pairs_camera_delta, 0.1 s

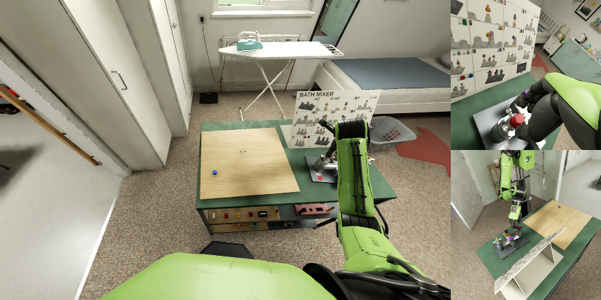R 463 10 647, 0 61 80, 89 -36 28, 32, tips 14 23 125, 23 70 126, 6 70 126, -10 41 66. Base. Camera 674, 0 -60 -80

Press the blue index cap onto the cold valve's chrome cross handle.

position x=+0 y=-8 z=-11 rotation rx=-0.1 ry=+0.3 rz=+0.6 thumb thumb_x=+0 thumb_y=-1 thumb_z=+0 index index_x=+0 index_y=+1 index_z=+0 middle middle_x=+0 middle_y=+1 middle_z=+0 ring ring_x=+0 ring_y=+0 ring_z=+0 | base forward=+0 left=+0 turn_left=+0.0
